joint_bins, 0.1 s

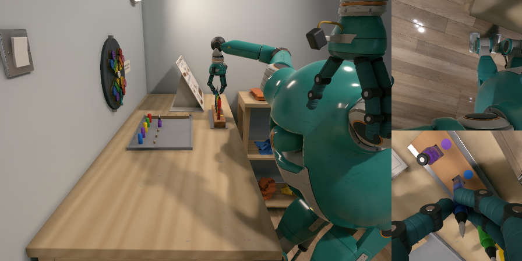R joints -55 62 87 97 -82 99 21, 129 -682 128, 0 -2 -100, -66 75 -1, 5, tips 0 -11 145, 12 6 144, -12 15 147. L joints 170 105 -82 130 -34 116 -17, 242 285 310, 0 0 -100, 0 -100 0, 126, tips 0 75 145, 12 -74 147, -12 -74 147. Torso joints 361. Base. Camera 580 645 441, -23 -91 -35, -97 25 0

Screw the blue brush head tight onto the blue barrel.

128 128 128 128 128 128 128 15 128 127 128 128 129 128 128 130 128 128 128 128 128 128 128 128 255 128 128 128 128 128 128 128 128 128 128 128 128 128
